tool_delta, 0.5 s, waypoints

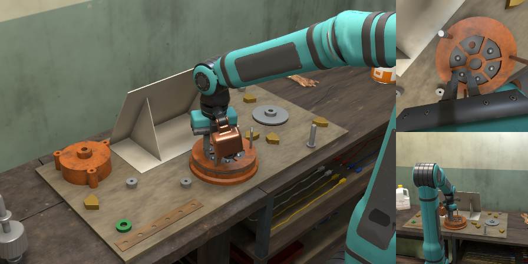R 42 771 1103, 0 100 0, 98 0 19, 20. Camera 841, 0 54 84, 100 0 0

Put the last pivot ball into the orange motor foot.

R515496443501500515500
